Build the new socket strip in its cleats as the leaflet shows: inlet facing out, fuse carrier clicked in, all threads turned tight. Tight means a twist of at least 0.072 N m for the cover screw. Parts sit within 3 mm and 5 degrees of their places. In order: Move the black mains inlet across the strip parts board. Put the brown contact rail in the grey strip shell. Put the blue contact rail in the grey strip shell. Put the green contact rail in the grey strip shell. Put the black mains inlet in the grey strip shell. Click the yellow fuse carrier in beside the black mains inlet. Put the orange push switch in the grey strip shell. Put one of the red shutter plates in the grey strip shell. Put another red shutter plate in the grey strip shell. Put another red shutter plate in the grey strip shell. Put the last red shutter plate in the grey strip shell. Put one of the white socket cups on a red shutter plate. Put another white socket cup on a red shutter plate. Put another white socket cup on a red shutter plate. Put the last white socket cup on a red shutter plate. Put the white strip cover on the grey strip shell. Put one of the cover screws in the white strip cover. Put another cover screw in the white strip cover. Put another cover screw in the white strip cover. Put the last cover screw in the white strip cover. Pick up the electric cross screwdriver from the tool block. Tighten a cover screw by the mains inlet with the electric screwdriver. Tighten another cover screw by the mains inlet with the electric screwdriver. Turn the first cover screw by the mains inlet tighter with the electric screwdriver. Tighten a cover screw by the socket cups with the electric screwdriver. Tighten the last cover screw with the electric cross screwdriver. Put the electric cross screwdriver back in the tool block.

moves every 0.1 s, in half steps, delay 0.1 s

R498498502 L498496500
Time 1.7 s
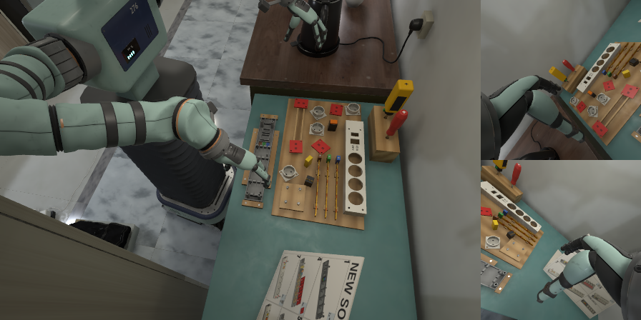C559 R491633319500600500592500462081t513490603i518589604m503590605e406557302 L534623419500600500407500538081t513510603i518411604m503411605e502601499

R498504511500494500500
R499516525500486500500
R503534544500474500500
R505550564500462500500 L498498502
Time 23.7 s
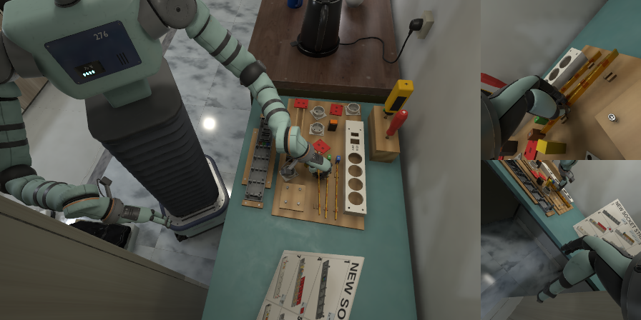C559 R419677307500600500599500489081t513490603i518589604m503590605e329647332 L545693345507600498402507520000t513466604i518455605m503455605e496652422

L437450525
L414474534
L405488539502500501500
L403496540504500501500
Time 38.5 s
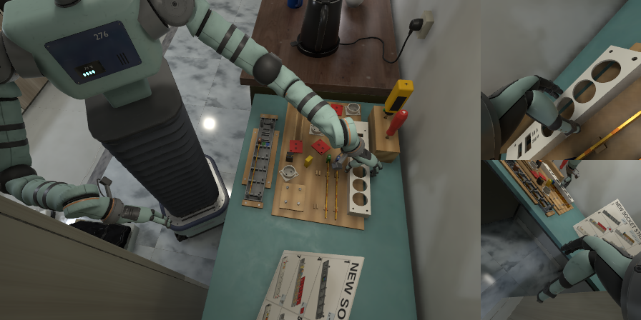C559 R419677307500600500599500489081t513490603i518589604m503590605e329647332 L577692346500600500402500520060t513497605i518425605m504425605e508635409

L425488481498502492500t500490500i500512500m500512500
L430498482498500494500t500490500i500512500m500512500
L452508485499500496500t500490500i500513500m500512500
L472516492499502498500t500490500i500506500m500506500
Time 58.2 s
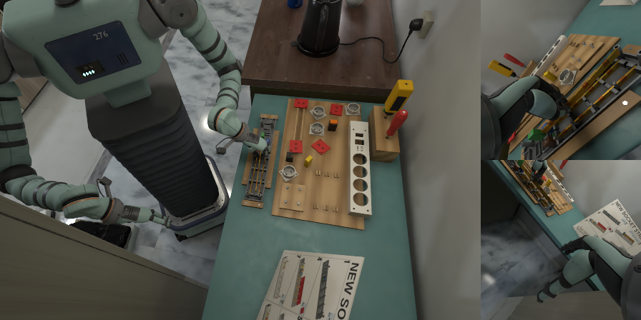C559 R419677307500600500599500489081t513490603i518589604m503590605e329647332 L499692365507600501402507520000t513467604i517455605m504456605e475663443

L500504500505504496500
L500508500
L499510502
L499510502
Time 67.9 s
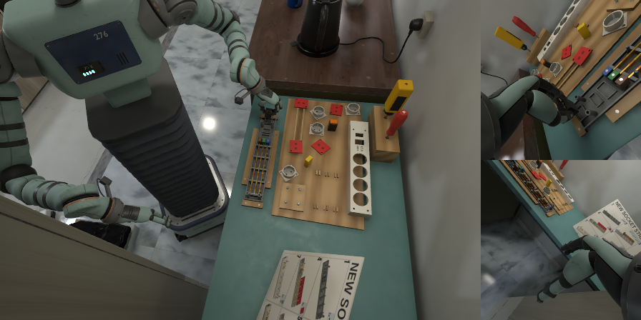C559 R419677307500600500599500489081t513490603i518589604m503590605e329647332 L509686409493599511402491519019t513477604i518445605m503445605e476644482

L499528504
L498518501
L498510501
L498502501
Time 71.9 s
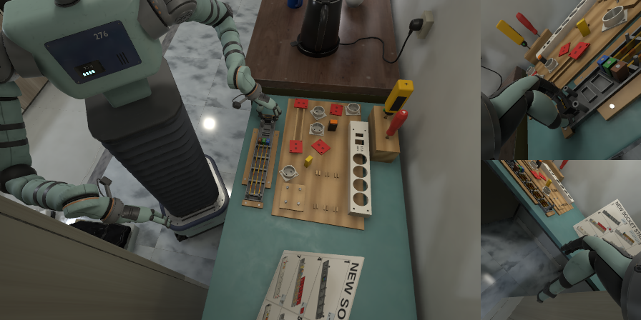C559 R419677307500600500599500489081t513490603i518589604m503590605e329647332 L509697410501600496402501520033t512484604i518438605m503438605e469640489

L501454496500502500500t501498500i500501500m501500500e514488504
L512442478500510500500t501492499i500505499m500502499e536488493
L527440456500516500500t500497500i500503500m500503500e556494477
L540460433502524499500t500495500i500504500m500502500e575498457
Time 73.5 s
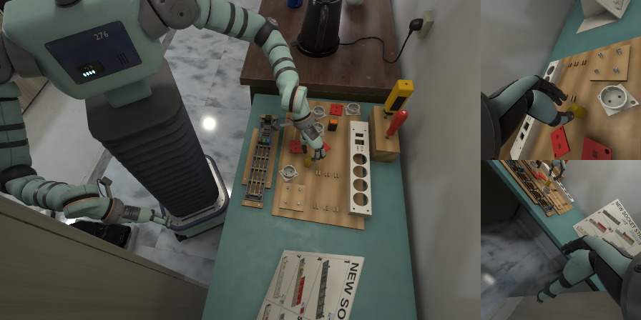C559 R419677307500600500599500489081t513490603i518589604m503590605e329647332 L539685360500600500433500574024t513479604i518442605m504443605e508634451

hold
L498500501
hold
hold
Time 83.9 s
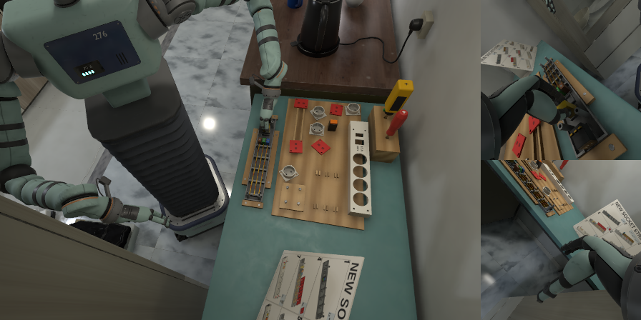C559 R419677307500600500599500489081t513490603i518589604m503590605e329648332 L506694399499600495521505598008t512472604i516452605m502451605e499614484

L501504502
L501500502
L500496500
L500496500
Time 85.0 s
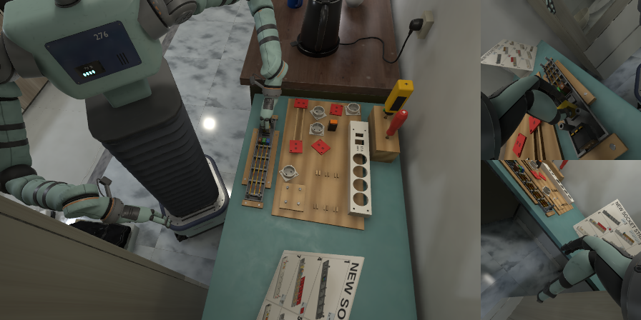C559 R419677307500600500599500489081t513490603i518589604m503590605e329647331 L506693399499600496521504598010t512473604i517451605m502450605e499613484

L498500501t500501500i499498500m500498500
Lt500502500i499498500m500498500
Lt500505500i500494500m500494500
L498496501t500505500i501494500
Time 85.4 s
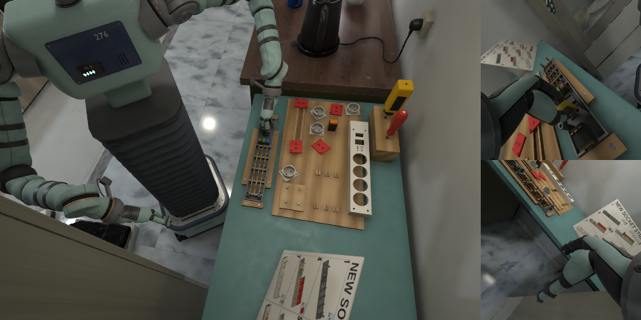C559 R419677307500600500599500489081t513490603i518589604m503590605e329648332 L506694399499600496521504598015t512475604i515448605m502448605e499614484

Lt501503500i502496500m501496500
Lt501500500
hold
hold
L501476502500498500500t500506501i500494500m500494500
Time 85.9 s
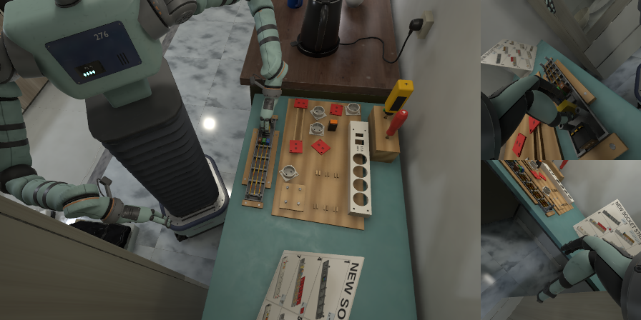C559 R419677307500600500599500489081t513490603i518589604m503590605e329648332 L506694399499600496521504598023t513478604i517443605m503443605e499614484

L506454500500492500500t500508501i500492500m500493500
L529448498502476499500m500494500
L554452498502458499500e498472509
L568470498500444500500e487504512
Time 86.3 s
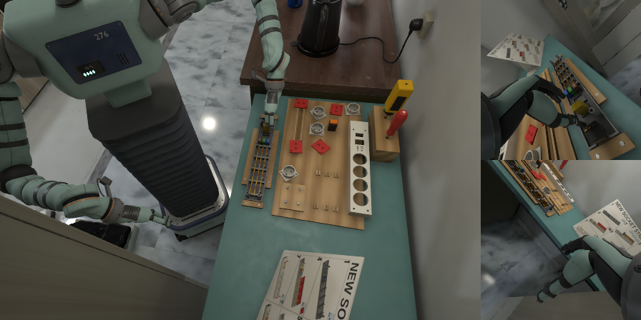C559 R419677307500600500599500489081t513490603i518589604m503590605e329647331 L511685399499600497508503600037t513485605i517436605m503436605e501607485

L577488498500438500500e481538508
L580496497502438499500e480560502
L582496496502436499500
L582496496501436498500
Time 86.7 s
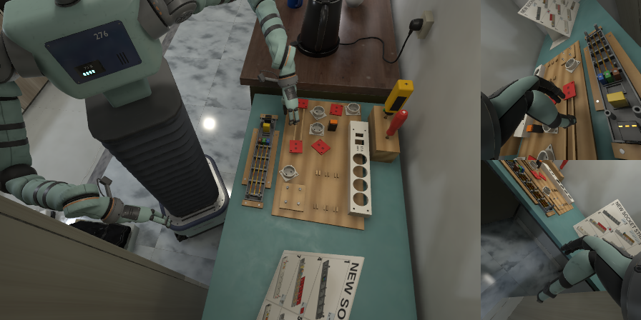C559 R419677307500600500599500489081t513490603i518589604m503590605e329647332 L528683398500600498463502593038t513486605i517435605m503435605e498612486

L582496496501436498500
L580498497502436499500
L580498497502436499500
L580498497502436499500
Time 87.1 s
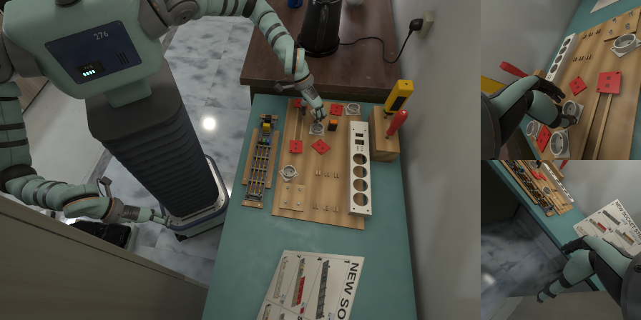C559 R419677307500600500599500489081t513490603i518589604m503590605e329647332 L547683397500600499424501564038t513486605i517435605m503435605e497625480

L578498495502438499500
L566500497502446499500
L549502498500458500500
L529506498499474498500
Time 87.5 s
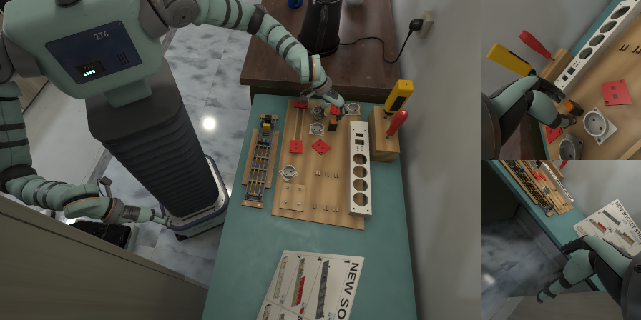C559 R420677307500600500599500489081t513490603i518589604m503590605e329647332 L563683397499600499404500526038t513486605i517435605m503435605e501633468

L510510499501490498500
L500508500
L496504501
L496500501500500500500
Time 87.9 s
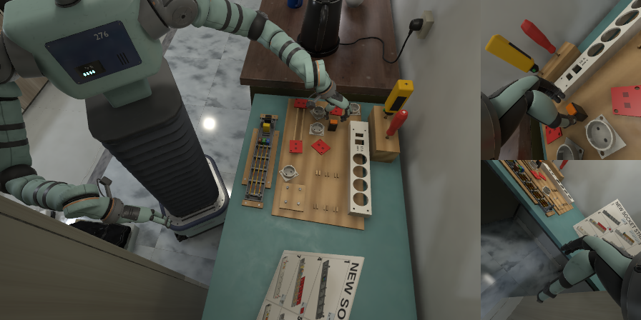C559 R419677307500600500599500489081t513490603i518589604m503590605e329647332 L566686396500600499402500519038t513486605i517435605m503435605e502636463

hold
L498496501
hold
L498498501
L498508501500498500500
L500520500
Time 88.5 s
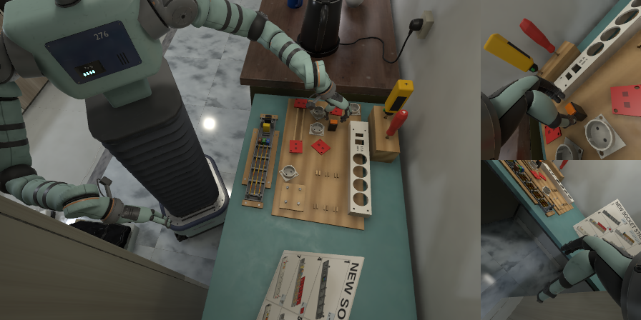C559 R419677307500600500599500489081t513490603i518589604m503590605e329647332 L566686396500600500402500518038t513486605i517435605m503435605e502636463

L500524500
L498522501
L498512501
L497506503
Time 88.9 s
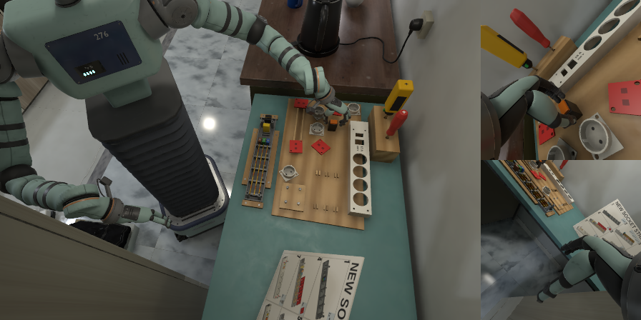C559 R419677307500600500599500489081t513490603i518589604m503590605e329647332 L566692396500600500402500518038t513486605i517435605m503435605e501639462

hold
hold
L498496501t500495500i500503500m500503500
Lt500493500i500509500m500509500
Lt500493500i500510500m500510500
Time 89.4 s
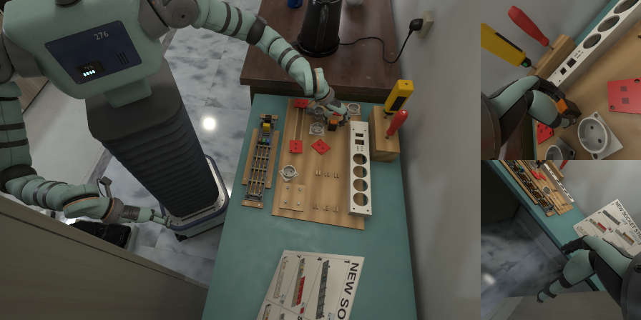C559 R419677307500600500599500489081t513490603i518589604m503590605e329647332 L566693397500600500402500518036t513485605i517436605m503436605e500639461

Lt500494500i500506500m500506500
Lt500495499i500502500m500500499
Lt501487496i500505498m500502498
Lt502481494i500510497m500505498
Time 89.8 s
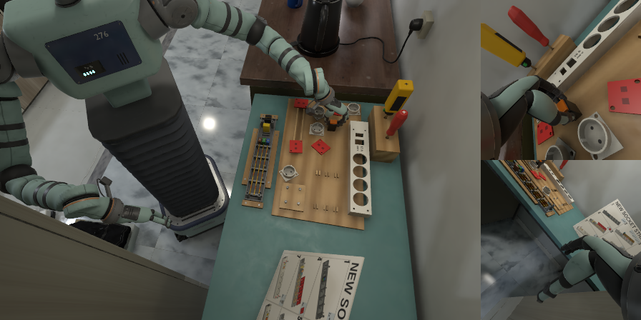C559 R419677307500600500599500489081t513490603i518589604m503590605e329647332 L566693396500600500402500518025t513481605i517443606m503443606e500639461

Lt502481494i500512496m500507498
Li500514496
Lm501508498
Li499513496m501507498
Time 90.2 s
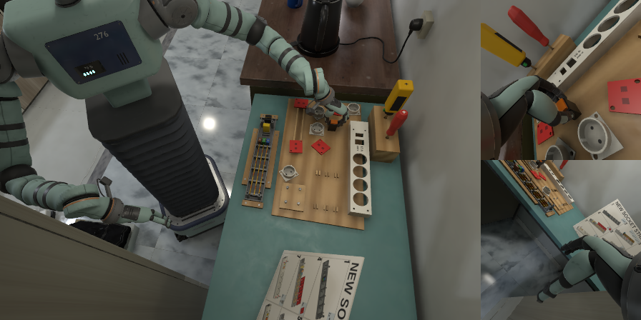C559 R419677307500600500599500489081t513490603i518589604m503590605e329647332 L566693396500600500402500518023t513478604i518443605m503443605e500639461

Lt501481494
hold
L498492501
L496478501
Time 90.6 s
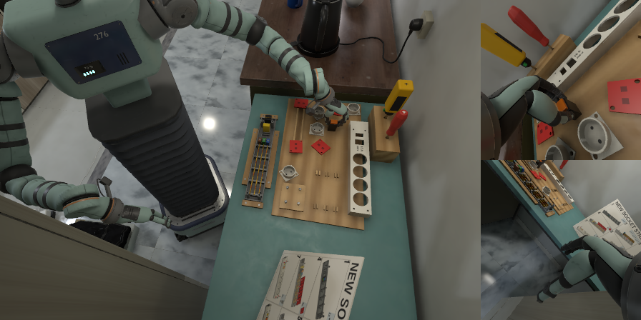C559 R419677307500600500599500489081t513490603i518589604m503590605e329647332 L566693396500600500402500518023t513478604i518443605m504443605e500639461

L494460500
L481442499
L462434499502500501500
L434452495504500501500
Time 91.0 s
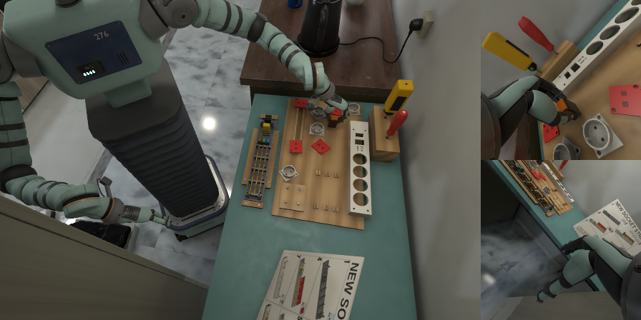C559 R419677307500600500599500489081t513490603i518589604m503590605e329647332 L565685396500600499402500518023t513478604i517443605m504443605e501637464

L412474491505500503500
L401488490506500505500
L399494491507502504500
L397498491507502504500
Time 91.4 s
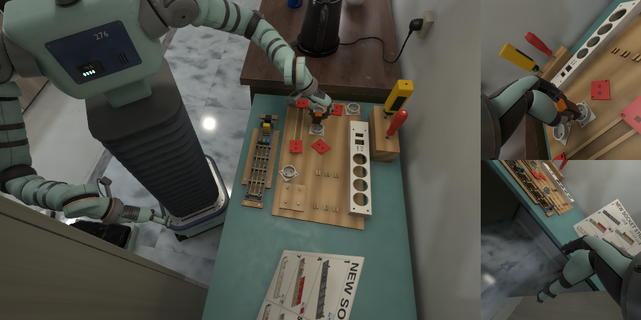C559 R419677307500600500599500489081t513490603i518589604m503590605e329647332 L548678395499600503402498518023t513478604i517443605m504443605e498638467

L398498489506500505500
L398498489506500505500e478528490
L398498489507502504500
L403500490507502504500
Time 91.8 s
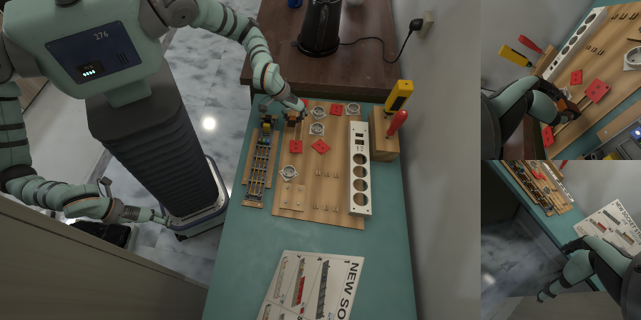C559 R419677307500600500599500489081t513490603i518589604m503590605e329647332 L526679392497600508402495518023t513478604i517443605m504443605e492644467

L410506492506500505500
L433520493503500503500
L459532496
L479536500502500501500
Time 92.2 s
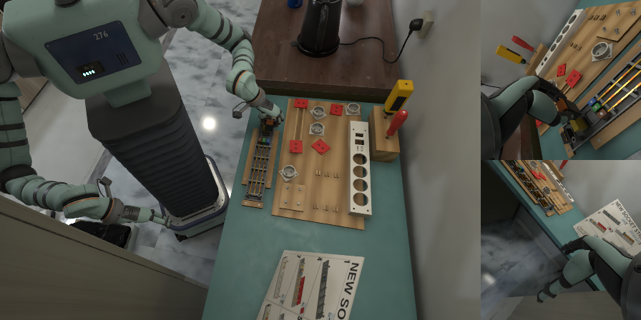C559 R419677307500600500599500489081t513490603i518589604m503590605e329647332 L508681391495599512402493519023t513478604i517443605m504443605e485652463

L492534502e506494506
L496524501
L499512502
L498506501
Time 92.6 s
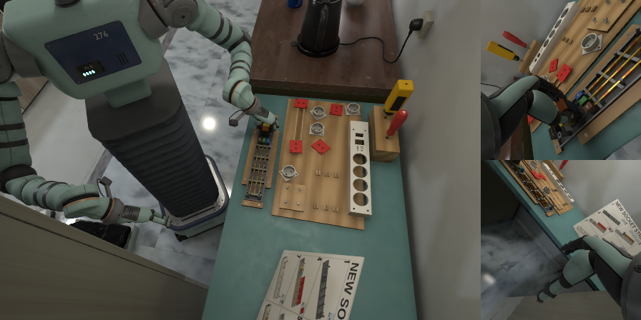C559 R419677307500600500599500489081t513490603i518589604m503590605e329647332 L505689390494599513402492519023t513478604i517443605m504443605e485652464

L498502501
hold
hold
L499500502499504498500
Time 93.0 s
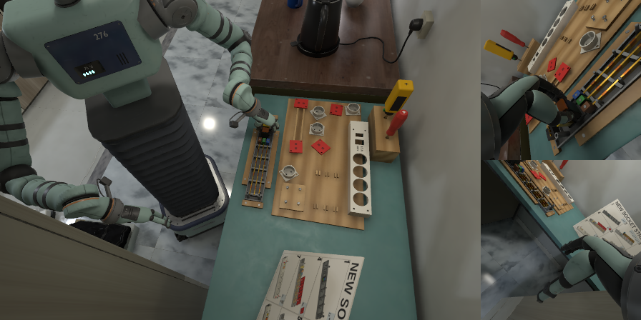C559 R419677307500600500599500489081t513490603i518589604m503590605e329647332 L505690390494599513402492519023t513478604i517443605m504443605e485651464

L497504503499506496500t502481494m500507497
L496504501499504496500
L498502501
L500500500
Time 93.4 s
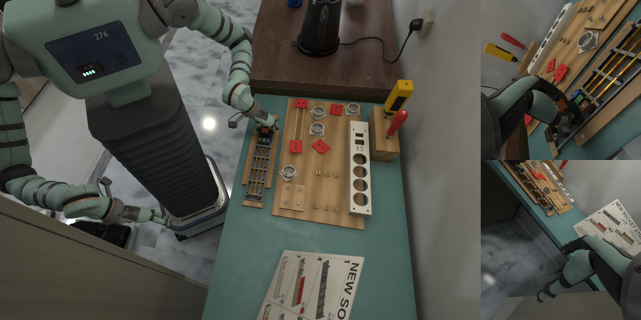C559 R419677307500600500599500489081t513490603i518589604m503590605e329647332 L505691390497599512403494522023t513478604i517443605m504443605e486650465

hold
L500498500
L500498500498500499500
L497498503493500498500
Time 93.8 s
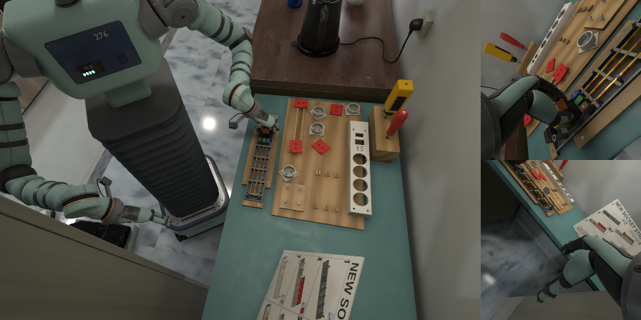C559 R419677307500600500599500489081t513490603i518589604m503590605e329647332 L505692390497599512403494522023t513478604i517443605m504443605e486650465

L495498506488500495500
L494500508483502493500
L493500511481502491500
hold
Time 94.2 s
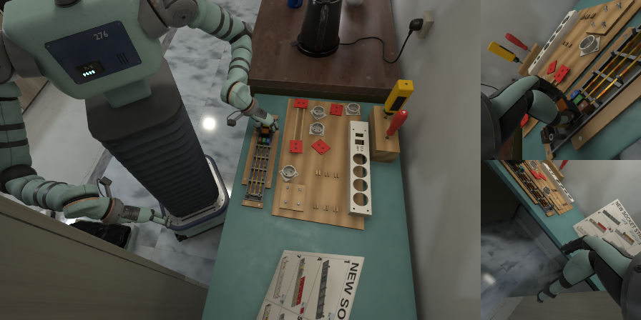C559 R419677307500600500599500489081t513490603i518589604m503590605e329647332 L505693391501600502403500523023t513478604i517443605m504443605e486647469

hold
hold
L499502502499500498500
L497504503499502496500t502486496i500510497m500505498
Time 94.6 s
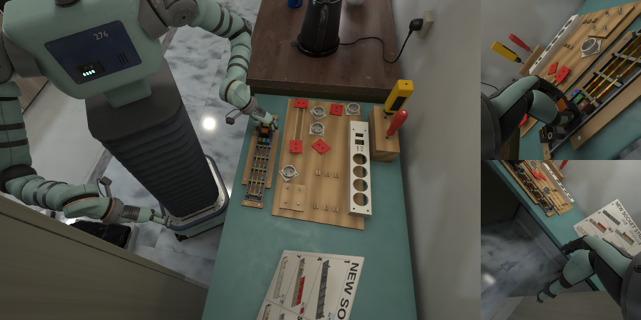C559 R419677307500600500599500489081t513490603i518589604m503590605e329647332 L505693391503600499403503523023t513478604i517443605m504443605e486645472

L497502503t500495499i500503499m500502499
Lt500501500i500499500m500499500
Li500499500
Lt500501500i500498500m500498500
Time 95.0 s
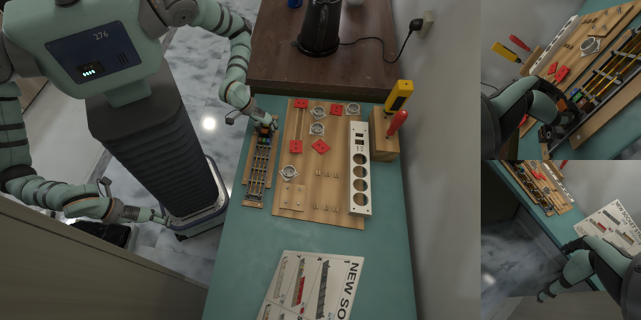C559 R419677307500600500599500489081t513490603i518589604m503590605e329647332 L505694392504600499403504524026t513480605i518442605m504442605e486645473

Lt500502500i500498500m500497500
Lt500506500i500495500m500494500
Lt500505500m500496500
L498496501
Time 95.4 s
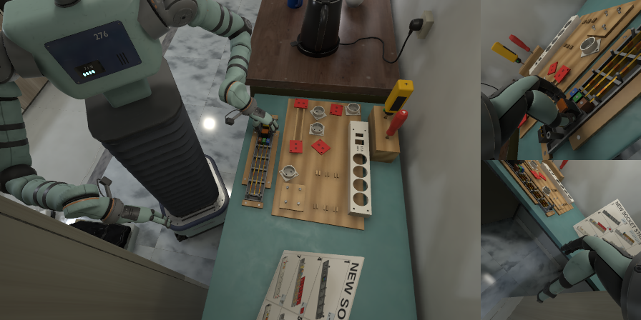C559 R419677307500600500599500489081t513490603i518589604m503590605e329647332 L505694392504600499403504524033t513484605i518438605m503437605e486645473

hold
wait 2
L498478501
L498460501e505494503
L499456502499500498500e505494503
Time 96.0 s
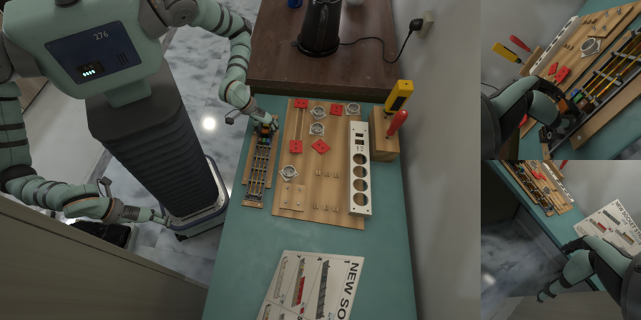C559 R419677307500600500599500489081t513490603i518589604m503590605e329647332 L505692391504600499403504524037t513486605i518436605m503436605e486645473

L498458501e502500499
L498468501
L498480501
L498488501
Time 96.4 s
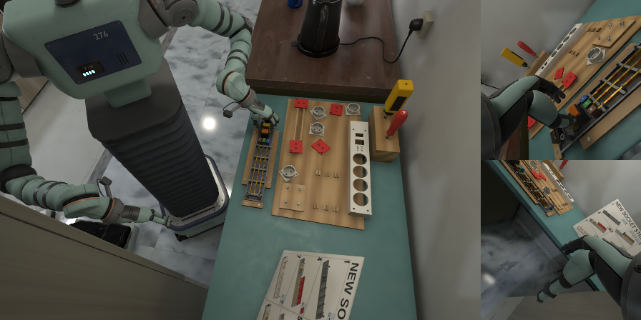C559 R419677307500600500599500489081t513490603i518589604m503590605e329647332 L505684391505600498403505524037t513486605i518436605m503436605e487644473

L498490501
hold
hold
hold
